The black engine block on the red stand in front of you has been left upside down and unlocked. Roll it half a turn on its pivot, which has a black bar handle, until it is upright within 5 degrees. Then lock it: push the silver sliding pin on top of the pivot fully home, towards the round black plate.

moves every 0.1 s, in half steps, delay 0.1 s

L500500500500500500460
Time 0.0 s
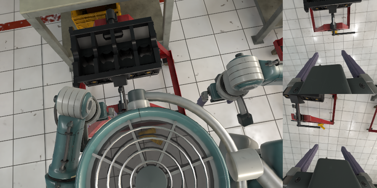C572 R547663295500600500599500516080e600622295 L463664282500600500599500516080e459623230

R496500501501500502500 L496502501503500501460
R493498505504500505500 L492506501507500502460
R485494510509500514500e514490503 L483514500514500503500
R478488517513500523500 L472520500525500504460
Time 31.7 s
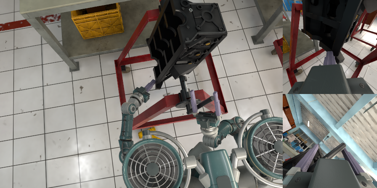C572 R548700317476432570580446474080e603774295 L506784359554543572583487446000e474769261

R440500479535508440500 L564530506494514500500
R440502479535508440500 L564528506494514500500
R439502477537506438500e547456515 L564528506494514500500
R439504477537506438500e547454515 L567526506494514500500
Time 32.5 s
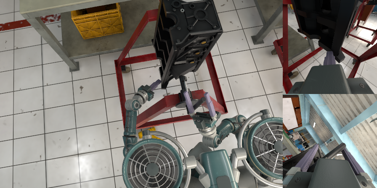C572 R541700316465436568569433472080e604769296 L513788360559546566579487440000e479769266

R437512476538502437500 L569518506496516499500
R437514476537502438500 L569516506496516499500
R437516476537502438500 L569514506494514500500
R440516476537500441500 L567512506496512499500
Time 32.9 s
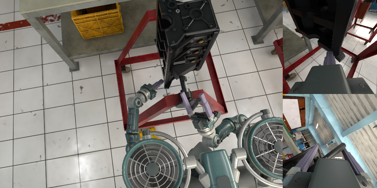C572 R537700315460438567563428471080e604766296 L517789361562548563575486436000e483769269

R444516477537500444500 L562510504
R451516478 L555508503497510497500
hold
R457516478536500451500
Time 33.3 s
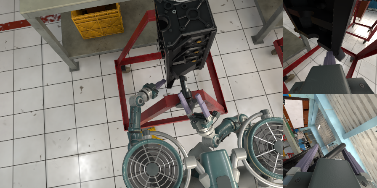C572 R535700315456440567559425471080e605765296 L519790361563549561574486434000e485769270

hold
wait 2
R460516481534500453500 L537504502500506497500
R461516482533500454500 L524504501499504499500
R464516485533500457500 L511502500500502500500
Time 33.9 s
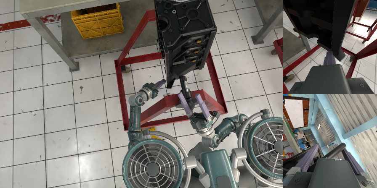C572 R535700315456440567559425470080e604765296 L519790361563549560574486434000e485768270

R466514487 L494502497500500500500
L477498492
L459496485
L453490480
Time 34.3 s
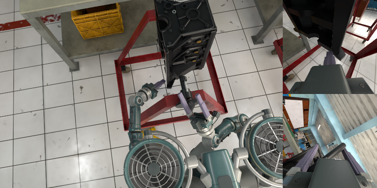C572 R535700315456440567559425471080e603765296 L516790360563549560574486434000e483768269

L460490481
L476494488
hold
hold
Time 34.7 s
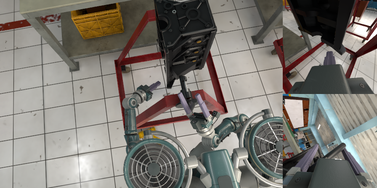C572 R535700315456440567559425470080e603765296 L511789358563549560574486434000e481768267

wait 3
L491498497
hold
L491498497
L493500499
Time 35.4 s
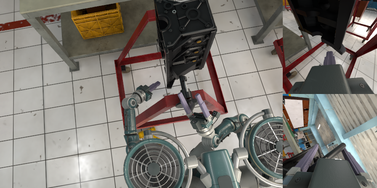C572 R535700315456440567559425470080e603765296 L511788358563549560574486434000e480768267

hold
hold
L487496490499498499500
L475492476497498497500e474496478
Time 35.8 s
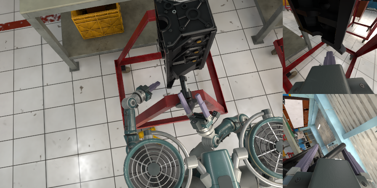C572 R535700315456440567559425470080e603765296 L510788357563549560574485434000e480768267

L458486454494496494500
L446482432490494490500
L439480414488490486500
L437478404487490485500
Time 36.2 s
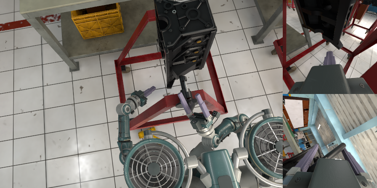C572 R535700315456440567559425471080e603765296 L502785346563548561576477439000e469768255

L443478395487490485500
L451480389485488483500
L468488386484488485500
L488496383483488483500
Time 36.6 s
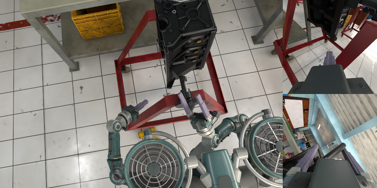C572 R535700315456440567559425471080e603765296 L493782324563547562578464449000e460766233

L516510388480488481500
L543524400480488478500
L566540425481488476500
L581550453482486475500
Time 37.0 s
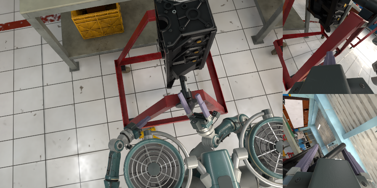C572 R535700315456440567559425470080e603765296 L501786305563546562576447462000e459757212

L587556490488484472500
L585558518495482470500
L572552541501478470500
L556542551505476469500
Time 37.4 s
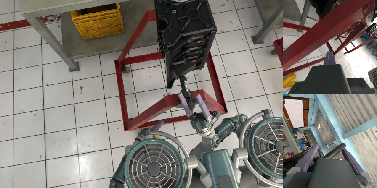C572 R535700315456440567559425470080e603765296 L518797307564537568568431474000e459761216

L542530551511476469500
L528522546514474471500
L516518541514474474500
L508514535515474473500
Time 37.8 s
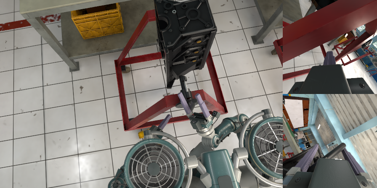C572 R535700315456440567559425470080e603765296 L526802316557518580556420479000e460774225

L502508530516474474500
L498506526518474473500
L493504524518476473500
L491502524518476473500
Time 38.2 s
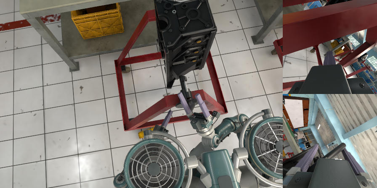C572 R535700315456440567559425470080e603765296 L527804322544498590544413477000e465788228

L486500526519476474500
L486500526519476474500
L484500526521476473500
L482498524521478473500
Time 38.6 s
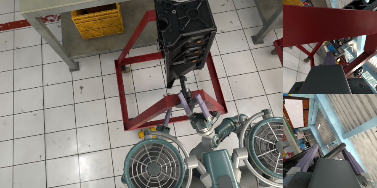C572 R535700315456440567559425470080e603765296 L526803327526479594531409471000e474800231

L479498525522478474500
L476496525521478475500
L476494525519478474500
L475492526521478473500
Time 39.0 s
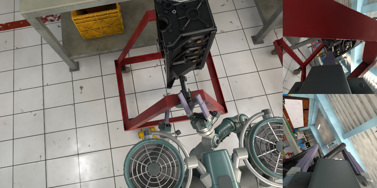C572 R535700315457440567559425470080e603765296 L523803333507463592519410462000e484808236

L472490532521476473500
L471484539521478475500
L473474552517482480500
L475464564510488487500
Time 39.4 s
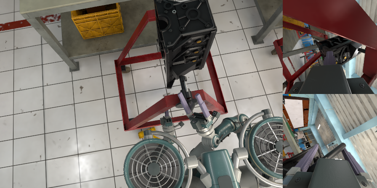C572 R535700315457440567559425470080e603765296 L518800341486450586510413451000e497812245

L477462564503494494500
L480464558
L487468551
L495474543
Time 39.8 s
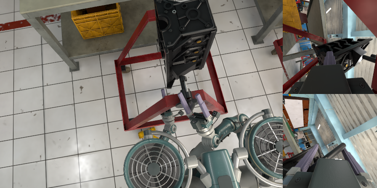C572 R535700315456440567559425470080e603765296 L516792353482449584509414450000e501808254

L506480534
L515486522
L519492512
L514496505500500500500
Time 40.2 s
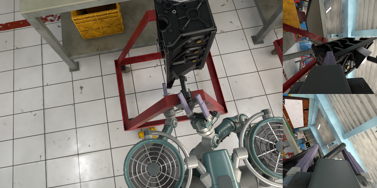C572 R535700315457440567559425470080e603765296 L518789358482449584509414450000e505806259

L513496504
hold
hold
R463516484532500455500 L521498504500506500500
R459516483534500453500 L531502502499508501500
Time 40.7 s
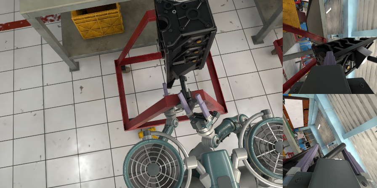C572 R535700315457440567559425470080e604765296 L518789358482450584509414450000e506806259

R453516480534498450500 L542504502499510501500
R446518479536498445500 L554506502499514501500e507496504
R439520477535496440500 L562508504496516502500
R434522476537496438500 L568508504496518502500
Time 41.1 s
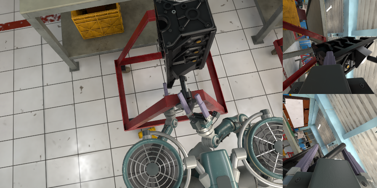C572 R534701314455441566557423470080e604764296 L520790358486450586507413451000e505805259

R437524476537498438500 L568506504496518502500
R437526476535498440500 L568504504494520503500
R436528475537496438500 L569502506494520503500
R436528475537496438500 L569500506496520504500
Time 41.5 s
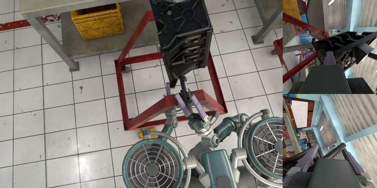C572 R530701314449444565550419469080e605762296 L525791359493453588502412453000e504805259

R437530476537496438500e527470504 L569498506496520504500
R437532476535496440500e524474504 L568496504496520504500
R439534474535494440500e524476504 L568494504496522504500
R440534476535494440500e528474505 L568492504497522506500
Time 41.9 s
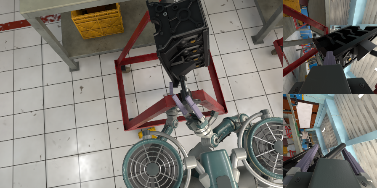C572 R527702313445447565544416468080e603762296 L529791360500455589498411455000e504805260

R439536474535494440500e526474505 L569490506499524507500
R440538476535494440500e526472505 L569488506497524506500
R440538476534492441500 L569486506497524506500
R440540476534492441500 L569484506499522504500
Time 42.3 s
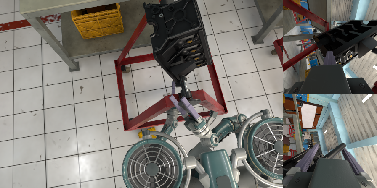C572 R524704313441451564537413467080e602763296 L533792361507457590495410458000e503804260

R442542477534492441500 L569482506500522506500
R443542476533492443500e527472506 L569480506500524506500
R444544477533490443500e521476504 L567478506500524506500
R446544476533490446500e523478505 L567478506500524506500
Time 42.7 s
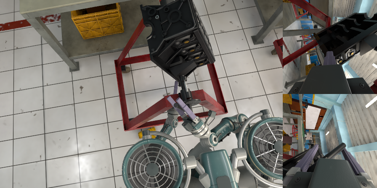C572 R520706312436455563530411466080e602762296 L537792361514459590493409460000e502803261

R446546476533490446500e523474505 L567476506500522503500
R447546477533490446500 L567474506500522503500
R450546477531490447500 L564472506502520504500
R454544478530490451500 L560472504502518504500
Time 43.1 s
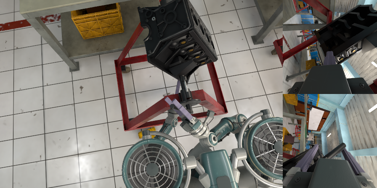C572 R517707312433460562522409465080e601761296 L541791362521462590490408463000e501801262

hold
hold
R464536480
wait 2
R463536481529488458500 L547474503506512503500
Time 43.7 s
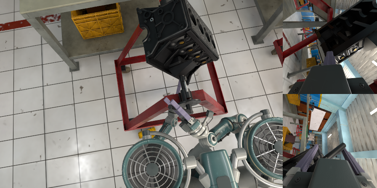C572 R517708311432461562521409464080e601760296 L541791362523463590490407464000e501801262

R461538480527488457500e518482504 L551474505506514503500
R459540480527490454500e516488504 L555474506504516501500
R457542481529488453500e516486504 L558472506504518501500
R454546481527488451500 L562470507503520503500
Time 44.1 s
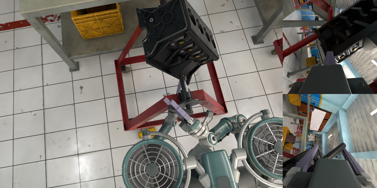C572 R516708311431462562518408464080e600762295 L543791362525463589489407464000e501800263

R453548480529488450500 L565468510502520504500
R451552481527488448500 L568466510501522501500
R453552480527488448500e516476504 L568464510501520501500
R454552481526488450500e511480503 L565462510503520503500
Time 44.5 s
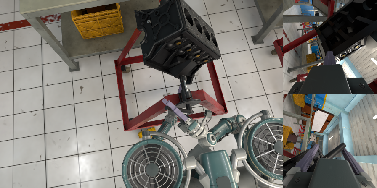C572 R513711311428467561511408463080e599760295 L546790363532465588487407467000e500798265

R457552481526488450500e509486503 L564460508504520501500
R459552483524488451500e511478503 L561460509504520501500
R460552481524488451500 L561458509503518500500
R461554482523488453500 L561456509503518500500
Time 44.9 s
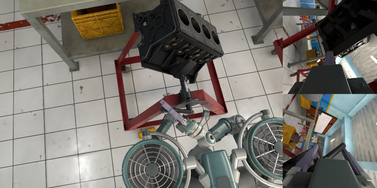C572 R510714310425472560503408462080e598760295 L550788364539466586486406470000e500796267

R461554482523488453500e509484503 L558456509504518498500
R464554482522486454500e509490503 L558454509506518500500
R464556482522486454500e509488503 L557452507506518500500
R466556484522486454500e507480501 L555452509504518498500
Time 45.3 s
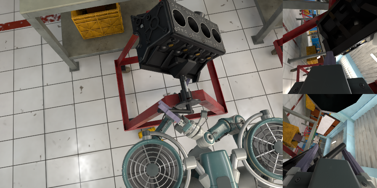C572 R508716310423478560495408460080e597760294 L554787364545469583485405472000e500792269

R467556482520488456500 L555450509506516497500
R469556484520488456500 L553450509506516497500
R471556484519488457500e504486501 L551450507506516497500
R473556485517486459500 L551448507506516497500
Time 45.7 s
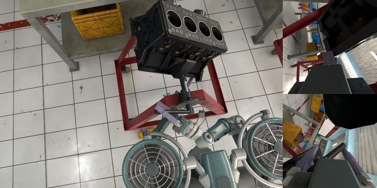C572 R505720310421484559487410458080e596759294 L558785365552470580484404475000e501789271

R473556485516486457500 L548448507506516497500
R474556486516488457500 L548446507504516496500
R476556485516488457500e499486499 L548446507504516496500
R477556486515488459500 L547446506504516496500
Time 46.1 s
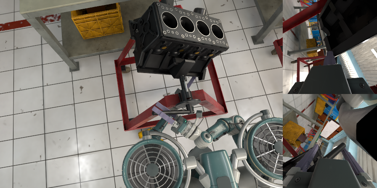C572 R503723309420490559480412457080e595758294 L562782366558473577484404478000e501784274

R477558486515488459500 L545444507507516496500
R479558488515488459500 L544444506506516494500
R506498506500500500500 L506498506501500499500
hold
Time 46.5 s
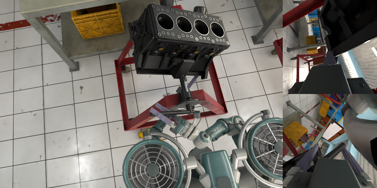C572 R502726309419495558473414456080e594759293 L564780366561473575483404479000e501783275

hold
hold
R504502504 L501500501
hold
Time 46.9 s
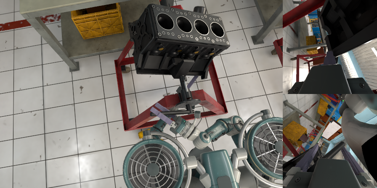C572 R502725309419492559477413457080e594759293 L564781367561474575484403480000e501783275

hold
R502508504504498490500 L504498501501498501500
R500514503507494484500 L501502501506496506500
R497520503509492479500e509490503 L499506499514492511500
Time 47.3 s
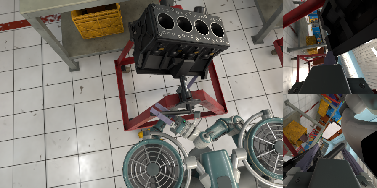C572 R502725309419493558476414456080e595758293 L564781366560474576485403479000e501783274

R494524500509490473500e509492503 L496510499519486515500
R494526500511490471500e509490503 L493510502523482519500
L490508502525480524500
L489506503526480525500
